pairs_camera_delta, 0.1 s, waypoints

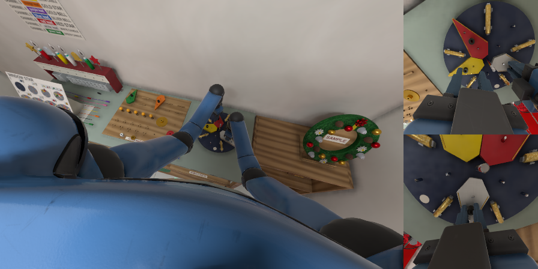R 176 20 931, -1 45 89, 54 -75 38, 16. L 75 -112 902, 0 45 89, 65 68 -34, 38. Base. Camera 880, 0 -45 -89

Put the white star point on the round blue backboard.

R: position x=+0 y=+0 z=+0 rotation rx=+0.0 ry=-0.1 rz=+0.0 grip=+11 | L: position x=+0 y=+0 z=+0 rotation rx=+0.0 ry=+0.1 rz=+0.0 grip=+1 | base forward=+0 left=+0 turn_left=+0.0
